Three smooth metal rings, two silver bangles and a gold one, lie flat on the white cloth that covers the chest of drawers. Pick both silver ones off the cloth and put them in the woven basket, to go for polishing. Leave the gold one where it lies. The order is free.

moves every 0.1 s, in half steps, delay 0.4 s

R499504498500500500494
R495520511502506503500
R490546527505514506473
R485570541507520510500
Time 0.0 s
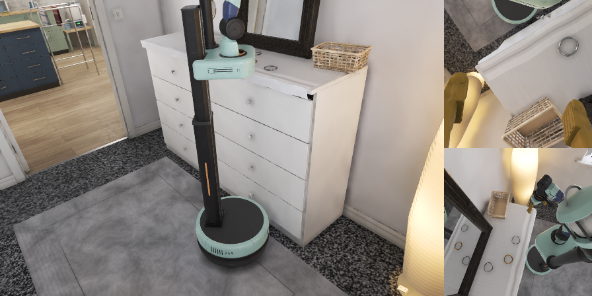C531 R557538594500600500510500599100e515506581

R481582548509526513460
R480588554512532516473
R479590557513534518470
R479590557513534518500
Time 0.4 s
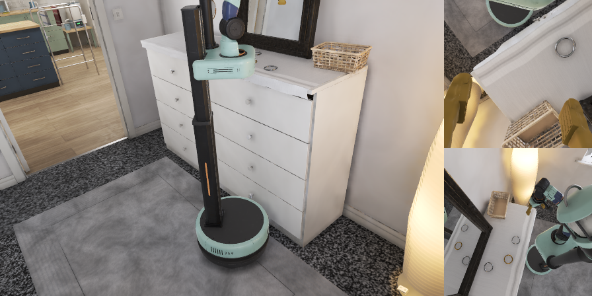C531 R555546599496600503519498598074e513506581

R481590556513536518489
R481590556515536517500
R481590556515536517500
R481588556515536517500
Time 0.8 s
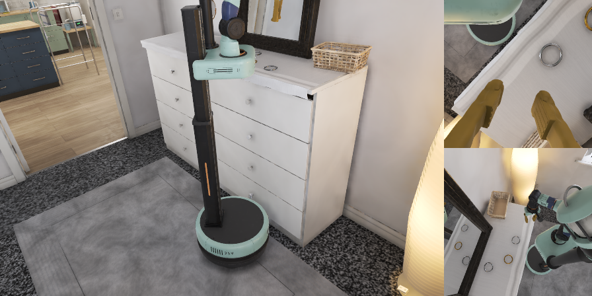C531 R551565611485598512542495591027e514506582

R482588557515536517500
R484590556515536517500
R485592551513534518500
R487592544513532515500
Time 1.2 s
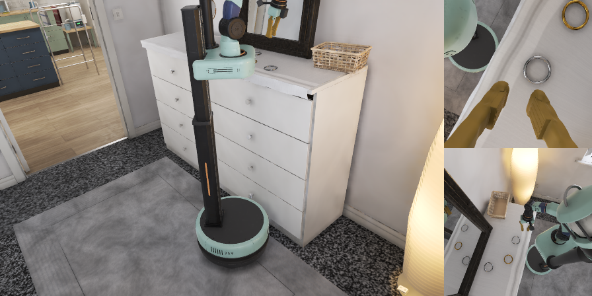C531 R547583623478594526564494576022e519508586

R491592536512530513500
R495580521509524509500
R497564510506514505500
R500540503504508502500
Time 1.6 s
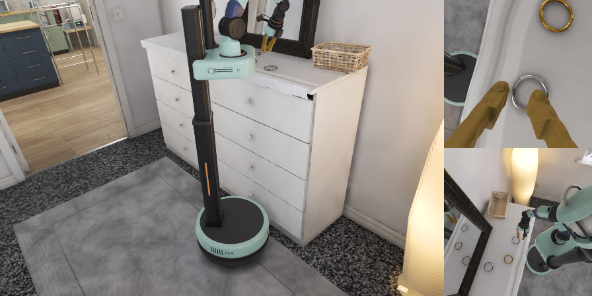C531 R543603634474588540581498558022e529514593

R501518502
hold
R500502500499500498500
hold
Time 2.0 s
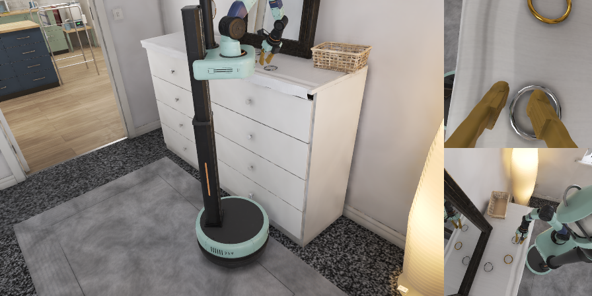C531 R542616637474585547588500548022e538522597

hold
hold
hold
hold
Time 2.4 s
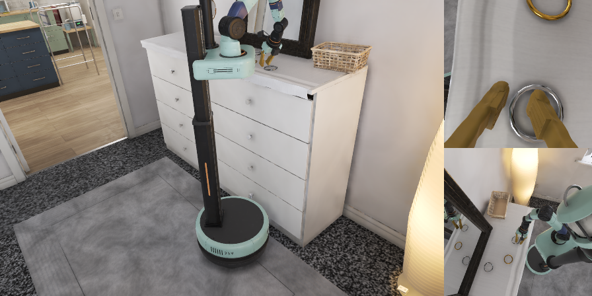C531 R543616637475585546588500548022e537522598

R498504501
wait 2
R499504498
R500506497
R500510497
R499514496
R499514496
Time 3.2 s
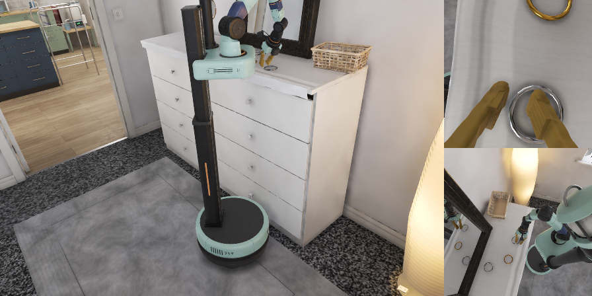C531 R543616637475585546588500548022e537522598

R500514497
R500514497
R500514497
R500514500
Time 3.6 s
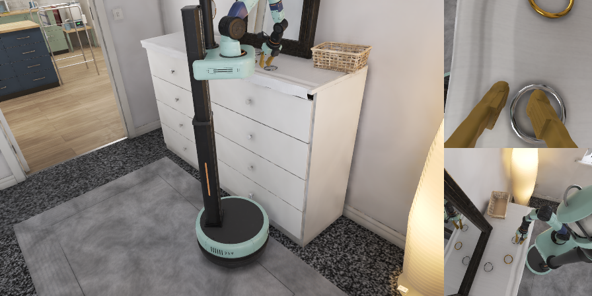C531 R542618637475585546588500548022e539523598

R500514500
R500514500
R500502500
hold
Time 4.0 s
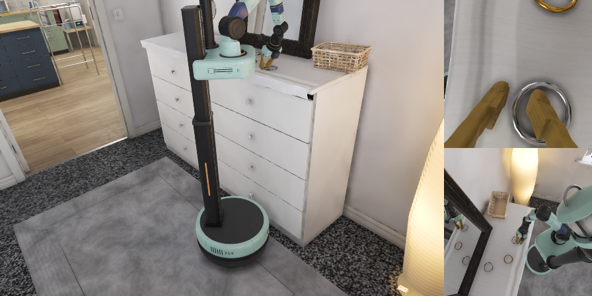C531 R543620636475585546588500548022e540525599

R500504500
hold
hold
hold
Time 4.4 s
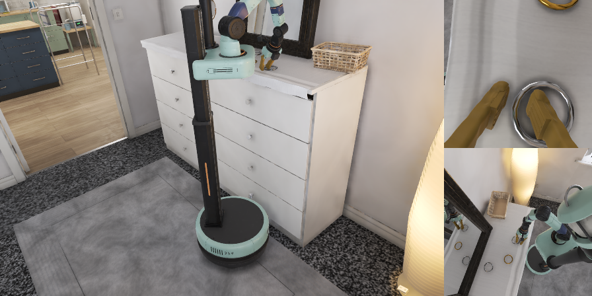C531 R543621636475585546588500548022e540525599

R507500475501492502500
R514496451501482502500
R518496433500476500500
R519500424500474500500
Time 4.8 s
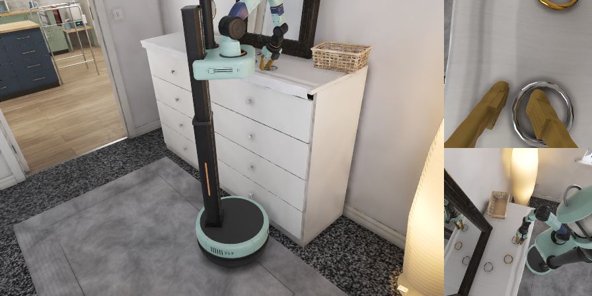C531 R543621636475585546588500548022e540525599

R517504421500472500500
R514504421498472501500
R511504420498472501500
R508504420500472500500
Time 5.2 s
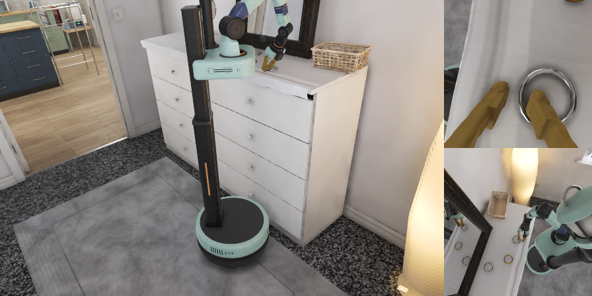C531 R545620626469584544581500559022e544526591

R504506428504474495500
R499506441509478491500
R497508458517484485500
R496510471526488481500
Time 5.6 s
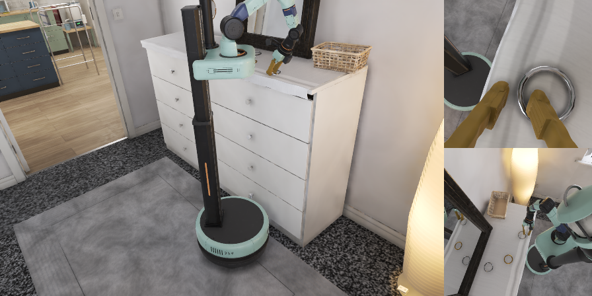C531 R548620609460584538568499573022e547527582

R494512477529492479500
R493512480529492479500
R494514482526492481500
R495516486522494486500
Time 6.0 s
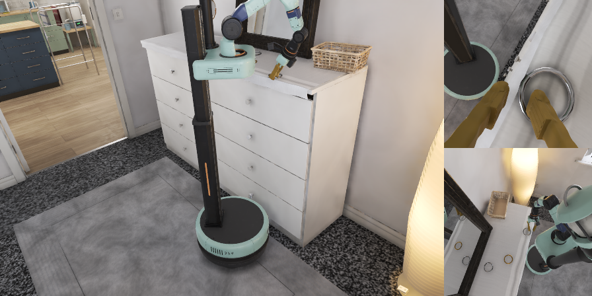C531 R548621598462583541557486581022e548528574

R497514492
R500512497502498499500
hold
R504508502497500500500
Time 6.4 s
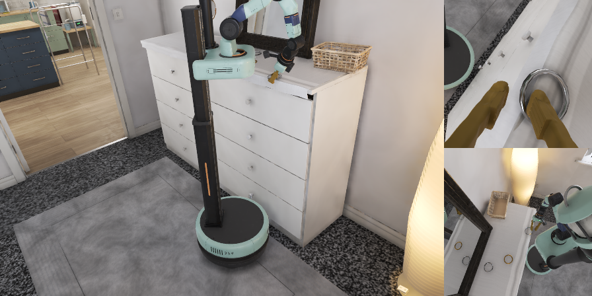C531 R547622594471577557549461578023e548530564

hold
hold
hold
hold
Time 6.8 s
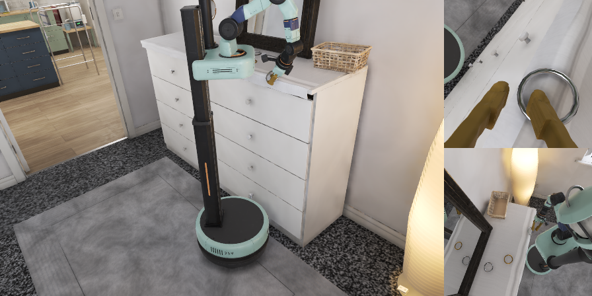C531 R546623593472576559547457577022e548531563

hold
hold
R505504504498500501478
hold
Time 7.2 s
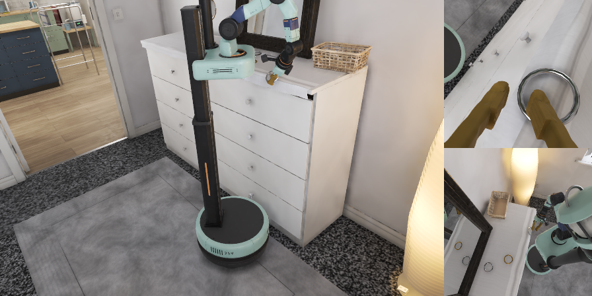C531 R546623593472576559547457577022e548531563

hold
hold
hold
hold
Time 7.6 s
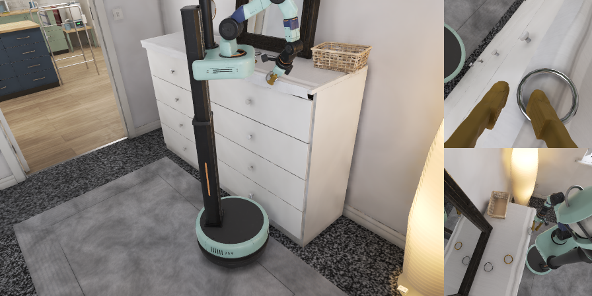C531 R546622594472576559547458578022e548530564

R502500499
R503486500
R506466505501504502500
R524448520501516504500
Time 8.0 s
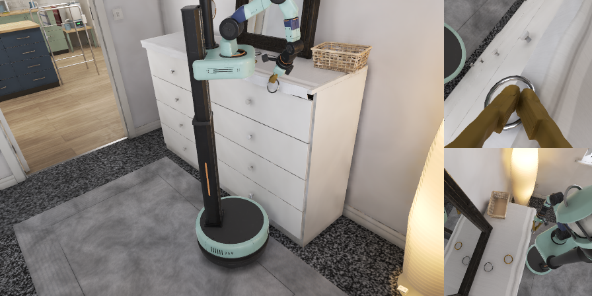C531 R546623594472576558547458578000e548531564

R546438533500532510500
R563442543499544516500
R577450548500552517500
R584454548500558517500
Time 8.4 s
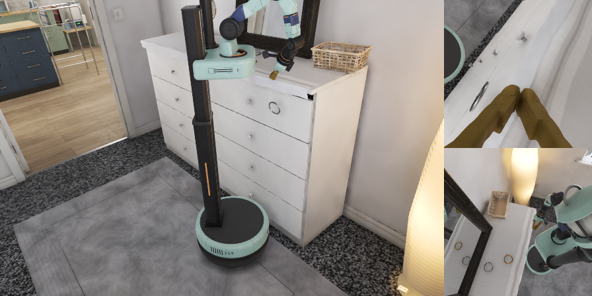C531 R549616595474576560551459575000e545525565

R586456547500560517500
R584460548501560519500
R584462548501560519500
R586466547500562517500
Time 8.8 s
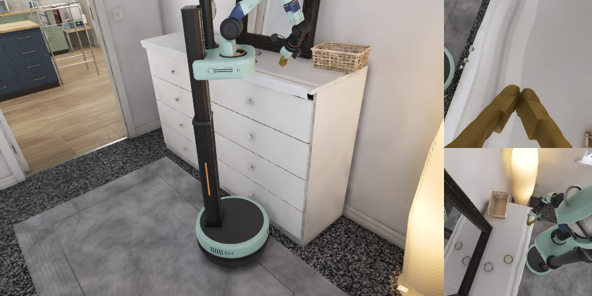C531 R564604604487575565579468553000e541520571

R586468547500562517500
R586470547500562517500
R587472545502562516500
R590474546501560514500
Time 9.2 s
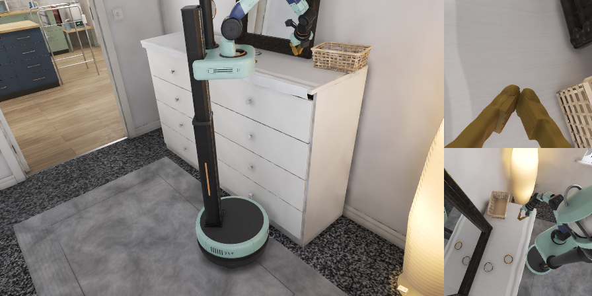C531 R581596614505575565597481515000e540519576

R591476547499560516500
R588480547499556516500
R582484545502550513500
R566492536501538509500
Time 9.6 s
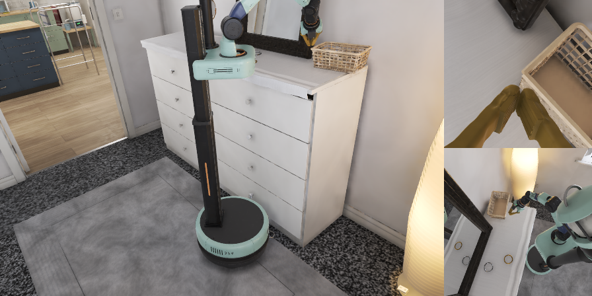C531 R599590624522578559596493473000e542521583

R549498526501524504500
R540500521501516502500
R532502517501514502500
R519504509
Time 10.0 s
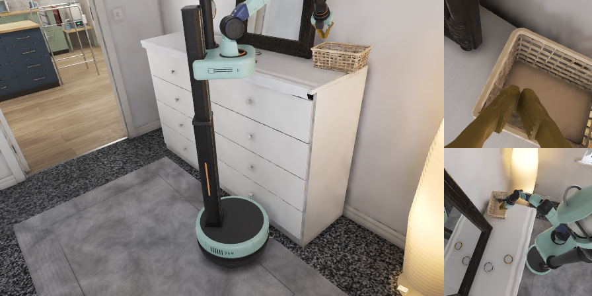C531 R616587632532582548581503442000e549531590

R507504503500504500500
hold
hold
R479504518502496499500
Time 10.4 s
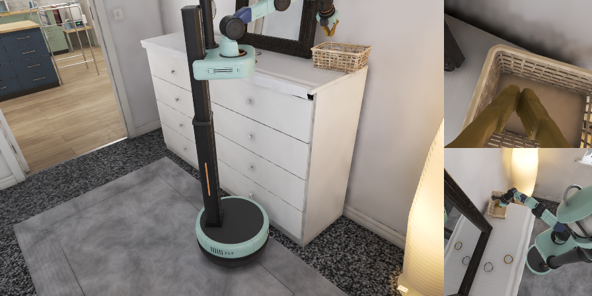C531 R622587636534582545576505435000e553543593

R458510538502490499510
R439514552502486499507
R426516561502484499510
R419516566502482499500
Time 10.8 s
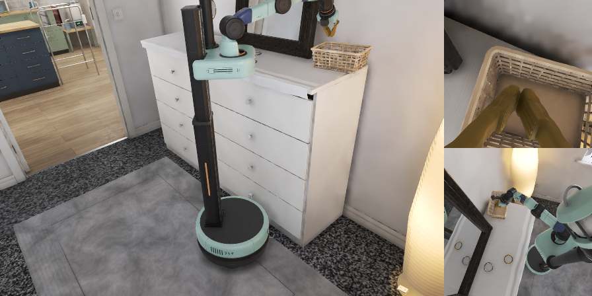C531 R621587637534582546576505435000e552541594

R418518567502480499513
R418518567504478499500
R418518567504478499507
R419518569503478500500
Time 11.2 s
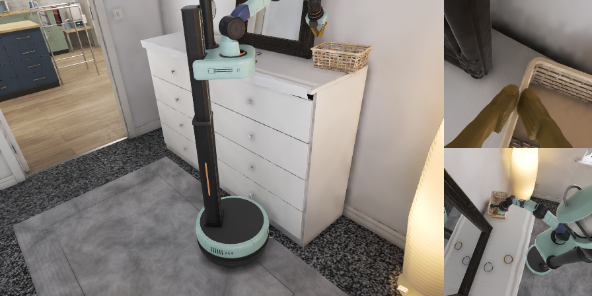C531 R607590650530581550583504444004e545530598

R417518570503476500500
R417518570503476500500
R417518570504476499500
R419518569504476499500
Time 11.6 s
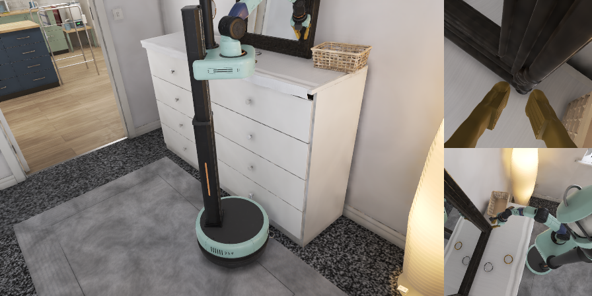C531 R590593664524580555590503457020e538527603

R419518569503476500503
R417518570503476500500
R417518570504476499500
R417518570504478499500
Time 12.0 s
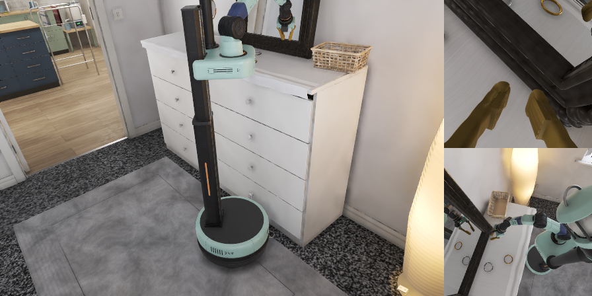C531 R572596679515579560596503472020e533528610

R419518569504478499500
R419522569504478499500
R420526568503478500500
R426538561503480500500
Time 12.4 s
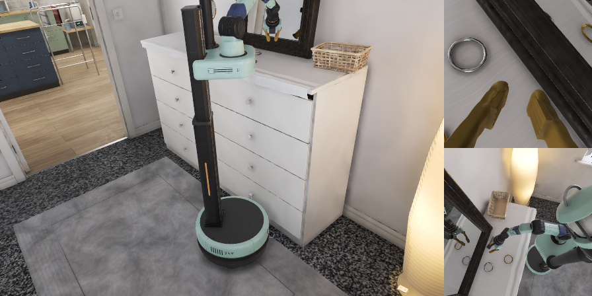C531 R555600694506578563599502488023e528532618

R437552553504482499500
R455556537504486499500
R475550520503492500500
R491534509
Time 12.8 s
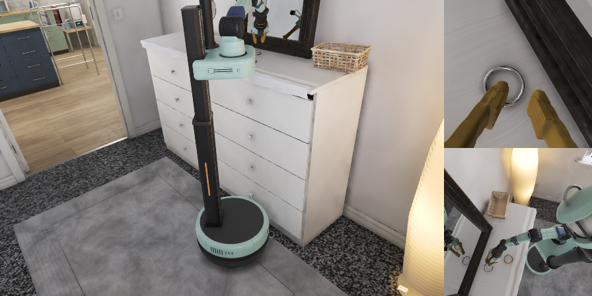C531 R539605707497577564600501503023e523543626

R498516501
hold
hold
R494510499500498500500
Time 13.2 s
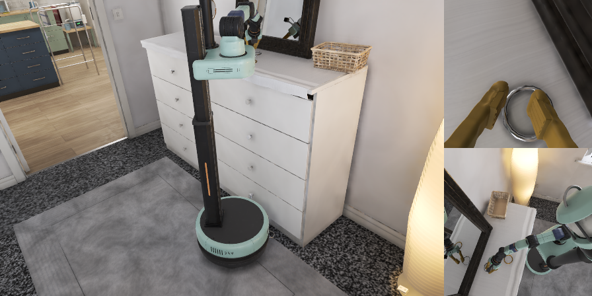C531 R533615713493576565600500510023e521554629

R489520495502496499500
R485524489502494499500
R478520479499490498500
R465512461497482500500
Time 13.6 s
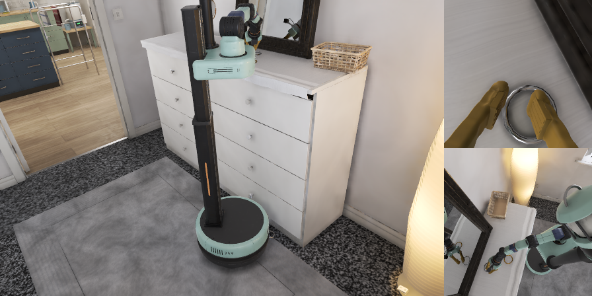C531 R532616713493576565599501510023e521555629

R451506446494474499500
R445504438494470499500
R444504437494468499500
R446504436494468499500
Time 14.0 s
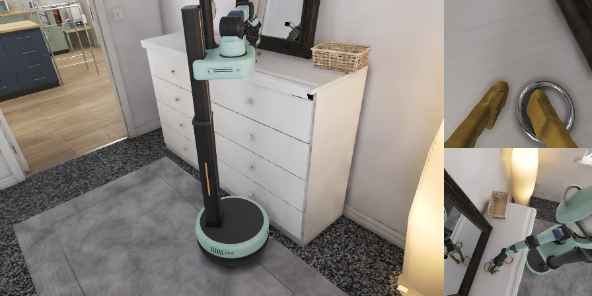C531 R527620708489576564598500518023e520550629

R445504434494468499500
R446504433494468499500
R446504433494468499500
R448504432493468497500
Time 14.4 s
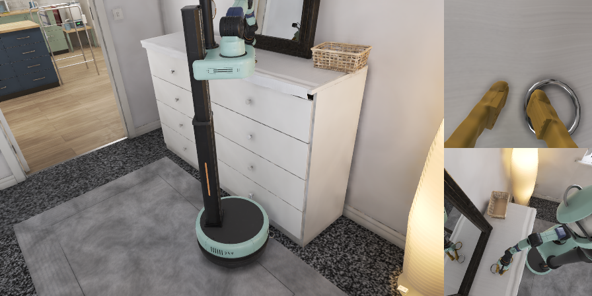C531 R516620696477578558592499539023e519540626

R449504433493468497500
R453504435494470499500
R458504439494472499500
R469504451497478500500
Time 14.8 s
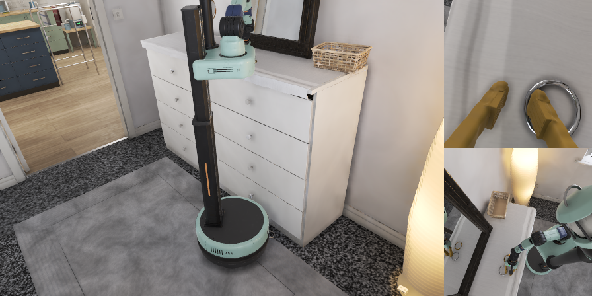C531 R505620682467581548581499558023e516533623

R480504465497484500500
R489504481
R497504492498496501500
R499504498
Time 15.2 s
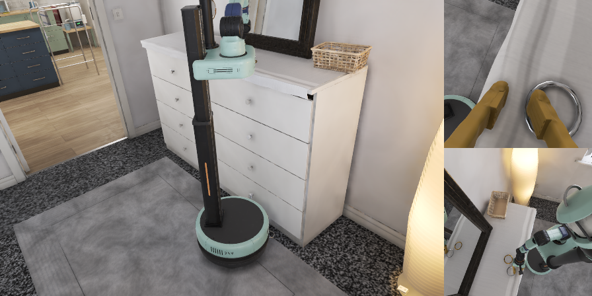C531 R497620670460583540569499572023e514529621

hold
hold
hold
hold
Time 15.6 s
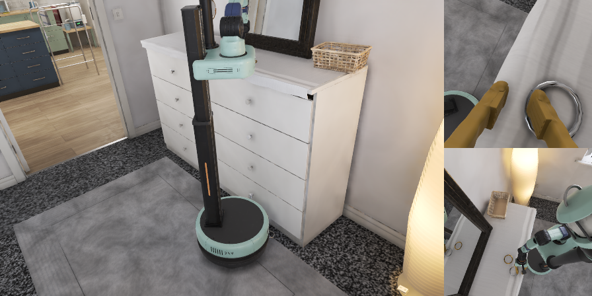C531 R496620668458583537566500575023e514528621

hold
hold
hold
hold
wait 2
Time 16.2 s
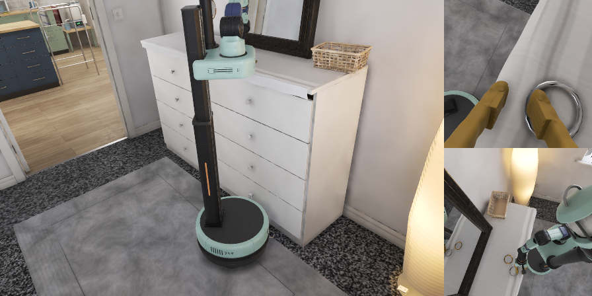C531 R496620668458583537566500575023e514528621

hold
hold
hold
R502502503
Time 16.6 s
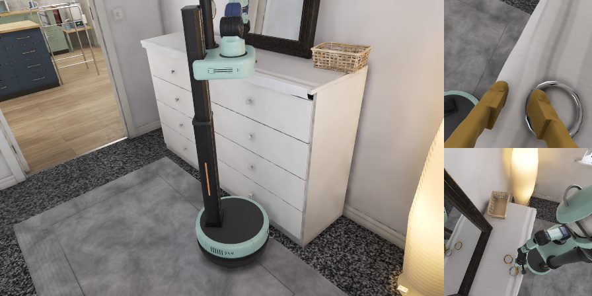C531 R496620668458583537566500575023e514528621

R505502506
R505506506
R502508503
R498508497502498499500
R493504490504496495500
